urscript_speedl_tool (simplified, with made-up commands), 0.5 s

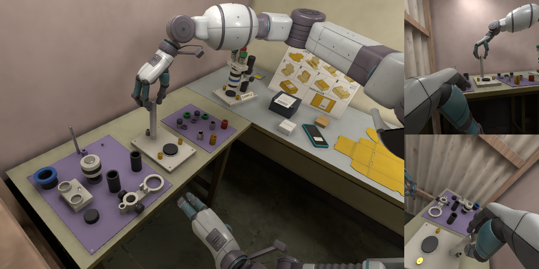R -113 452 666, -2 100 0, -72 -1 -69, 29, tips 21 33 153, 34 83 155, 9 82 154. L 87 605 342, -5 73 68, 78 46 -43, 119, tips 21 14 152, 30 -130 154, 6 -130 154. Base. Camera 636, 8 65 75, 99 -13 0

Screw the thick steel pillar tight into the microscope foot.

right: speedl(in_tool([-0.001, 0.001, 0.000, 0.00, 0.00, -0.28]), a=5)
right: rq_move(193)
right: set_thumb([0.000, 0.000, 0.000])
right: set_index([0.000, 0.000, 0.000])
right: set_middle([0.000, 0.000, 0.000])
left: speedl(in_tool([0.000, 0.000, 0.000, 0.00, 0.00, 0.00]), a=5)
left: rq_move(0)
left: set_thumb([0.000, 0.000, 0.000])
left: set_index([0.000, 0.000, 0.000])
left: set_middle([0.000, 0.000, 0.000])
set_base([0.000, 0.000, 0.000])
